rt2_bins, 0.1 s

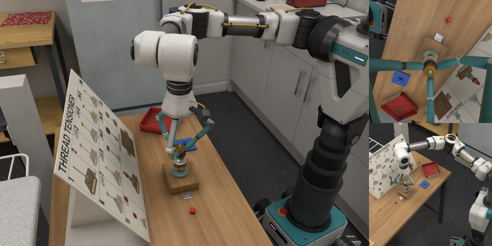R 604 -33 94, 0 0 -100, 98 -22 0, 30, tips 0 -21 168, 19 11 168, -18 10 167. Camera 867 518 640, -36 -73 -58, -90 44 1

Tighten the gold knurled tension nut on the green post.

0 128 128 128 128 128 164 212 128 128 128 128 128 128 128 128 128
